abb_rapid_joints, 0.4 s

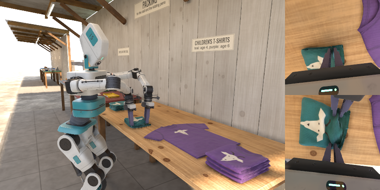R joints 97 15 -108 108 -93 69 55, 379 1 22, 7 6 -100, 63 -78 0, 11. L joints 101 20 -117 86 -72 67 98, 480 81 22, -6 -6 -100, 63 -78 1, 13. Torso joints 294. Base. Camera 759 -1393 506, -20 96 -18, 98 21 0
T_ROB_R: MoveAbsJ [97.1,14.7,-108.2,108.2,-92.8,69.1,54.8], vmax, fine, tool0;
T_ROB_R: g_MoveTo 10.8;
T_ROB_L: MoveAbsJ [101.2,20.2,-117.1,86.0,-71.8,66.8,97.9], vmax, fine, tool0;
T_ROB_L: g_MoveTo 12.9;
Set_torso [294.1];
Set_base [0.0,0.0,0.0];

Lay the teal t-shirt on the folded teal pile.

T_ROB_R: MoveAbsJ [97.6,14.8,-107.6,108.5,-91.9,69.7,54.7], vmax, fine, tool0;
T_ROB_R: g_MoveTo 6.5;
T_ROB_L: MoveAbsJ [101.6,20.3,-117.0,86.4,-71.6,67.5,98.0], vmax, fine, tool0;
T_ROB_L: g_MoveTo 8.1;
